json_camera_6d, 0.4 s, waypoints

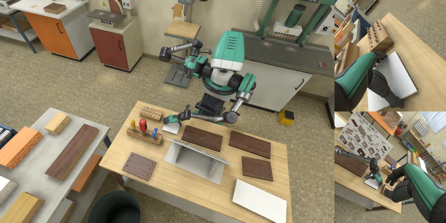R 166 -258 1235, -10 67 73, -34 67 -66, 15, tips 15 32 124, 24 62 126, 6 62 125, -10 40 66, -21 39 60. L 48 98 1432, -3 60 80, 94 29 -18, 96, tips 15 23 117, 21 -116 119, 4 -116 121, -13 -114 118, -28 -104 103. Base. Camera 1209, 3 -60 -80
{"right": {"position": [0.166, -0.258, 1.235], "rotation": [0.935, 0.317, -0.159, -0.339, 0.666, -0.664], "gripper": 0.015, "thumb": [0.015, 0.032, 0.124], "index": [0.024, 0.062, 0.126], "middle": [0.006, 0.062, 0.125], "ring": [-0.010, 0.040, 0.066], "little": [-0.021, 0.039, 0.060]}, "left": {"position": [0.048, 0.098, 1.432], "rotation": [0.341, -0.747, 0.571, 0.939, 0.292, -0.180], "gripper": 0.096, "thumb": [0.015, 0.023, 0.117], "index": [0.021, -0.116, 0.119], "middle": [0.004, -0.116, 0.121], "ring": [-0.013, -0.114, 0.118], "little": [-0.028, -0.104, 0.103]}, "base": [0.000, 0.000, 0.000]}

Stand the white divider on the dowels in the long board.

{"right": {"position": [0.166, -0.258, 1.235], "rotation": [0.935, 0.317, -0.159, -0.339, 0.667, -0.664], "gripper": 0.015, "thumb": [0.015, 0.033, 0.124], "index": [0.024, 0.062, 0.126], "middle": [0.006, 0.063, 0.125], "ring": [-0.010, 0.040, 0.065], "little": [-0.021, 0.039, 0.059]}, "left": {"position": [0.050, 0.078, 1.405], "rotation": [0.340, -0.748, 0.569, 0.940, 0.287, -0.185], "gripper": 0.096, "thumb": [0.014, 0.011, 0.120], "index": [0.021, -0.105, 0.123], "middle": [0.004, -0.110, 0.122], "ring": [-0.012, -0.108, 0.120], "little": [-0.028, -0.105, 0.102]}, "base": [0.000, 0.000, 0.000]}
